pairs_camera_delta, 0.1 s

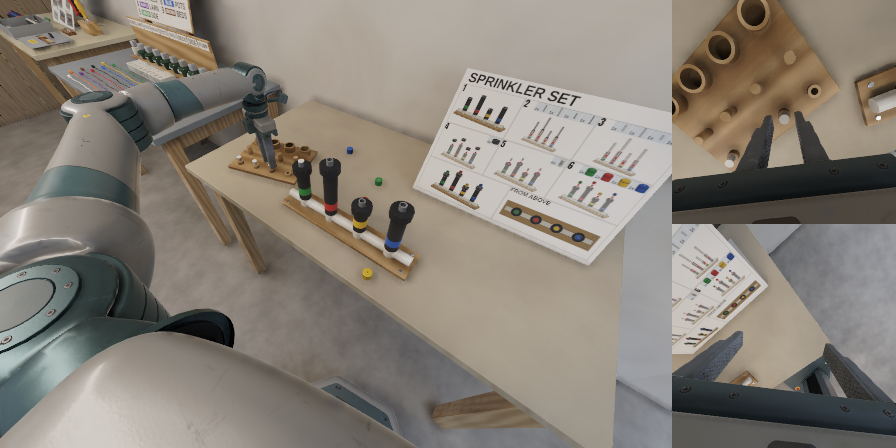R 566 -87 271, 0 64 77, 9 77 -64, 128. L -228 -215 853, 1 64 77, 60 61 -52, 35. Base. Camera 571, 0 -64 -77

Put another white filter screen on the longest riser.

R: position x=+0 y=+0 z=+0 rotation rx=+0.0 ry=-0.1 rz=+0.1 | L: position x=+0 y=+4 z=+4 rotation rx=+0.1 ry=-0.5 rz=-0.5 | base forward=+0 left=+0 turn_left=+0.0
